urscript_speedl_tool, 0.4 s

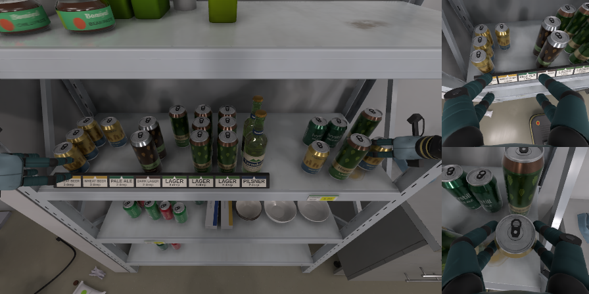R 523 454 447, -6 71 70, 100 0 8, 53, tips 19 -34 131, 19 35 131, -19 35 131, -19 -36 131. L -399 350 284, 10 71 70, 99 0 -14, 72, tips 19 44 131, 19 -44 131, -19 -44 131, -19 45 131. Base. Head 0 45. Camera 556, 0 71 70, 100 0 0

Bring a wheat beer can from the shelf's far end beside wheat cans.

speedl(in_tool([0.017, -0.042, -0.104, -0.12, -0.01, 0.13]), a=5) # right
rq_move(168) # right
set_thumb([0.000, 0.000, 0.000]) # right
set_index([0.000, 0.000, 0.000]) # right
set_middle([0.000, 0.000, 0.000]) # right
set_ring([0.000, 0.000, 0.000]) # right
speedl(in_tool([0.000, 0.000, 0.000, 0.00, 0.00, 0.00]), a=5) # left
rq_move(91) # left
set_thumb([0.000, 0.000, 0.000]) # left
set_index([0.000, 0.000, 0.000]) # left
set_middle([0.000, 0.000, 0.000]) # left
set_ring([0.000, 0.000, 0.000]) # left
set_base([0.000, 0.000, 0.000])
set_head([0.00, 0.00])
